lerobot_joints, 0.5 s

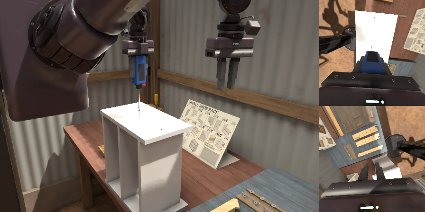R joints 145 48 -130 109 -84 33 -115, 447 -268 571, 0 1 -100, -97 25 0, 20. L joints 142 29 -118 122 -68 37 91, 386 104 550, 0 2 -100, 100 5 0, 42. Torso joints 931. Base. Camera -38 -684 711, 52 79 -31, 84 -55 1
{"right_j1.pos": 145.3, "right_j2.pos": 48.2, "right_j3.pos": -130.3, "right_j4.pos": 109.1, "right_j5.pos": -83.6, "right_j6.pos": 33.4, "right_j7.pos": -115.3, "right_grip.pos": 18, "left_j1.pos": 142.0, "left_j2.pos": 29.3, "left_j3.pos": -118.3, "left_j4.pos": 121.5, "left_j5.pos": -67.7, "left_j6.pos": 37.5, "left_j7.pos": 90.8, "left_grip.pos": 38, "t1.pos": 930.9, "forward.pos": 0.0, "left.pos": 0.0, "turn_left.pos": 0.0}

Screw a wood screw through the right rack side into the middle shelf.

{"right_j1.pos": 145.3, "right_j2.pos": 48.3, "right_j3.pos": -130.3, "right_j4.pos": 109.1, "right_j5.pos": -83.6, "right_j6.pos": 33.4, "right_j7.pos": -115.3, "right_grip.pos": 18, "left_j1.pos": 141.2, "left_j2.pos": 29.3, "left_j3.pos": -118.5, "left_j4.pos": 121.8, "left_j5.pos": -67.3, "left_j6.pos": 36.5, "left_j7.pos": 91.1, "left_grip.pos": 29, "t1.pos": 931.0, "forward.pos": 0.0, "left.pos": 0.0, "turn_left.pos": 0.0}
